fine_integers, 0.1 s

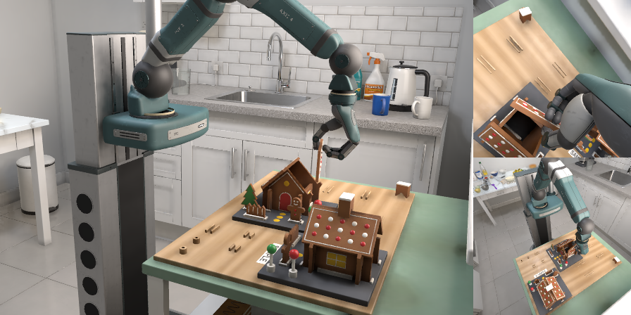R 567 18 172, -59 -7 -80, 80 9 -60, 2, tips 9 19 117, 20 35 106, 6 37 104. Base. Camera 886 -1111 489, -43 86 -28, 89 45 2
56725,1772,17242,-17580,-19672,6544,219,876,1908,11670,1966,3531,10629,562,3722,10404,0,0,0

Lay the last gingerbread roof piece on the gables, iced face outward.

55676,1343,15833,-19366,-17416,5795,0,858,2214,11538,1946,3423,10475,572,3615,10344,-3,0,4
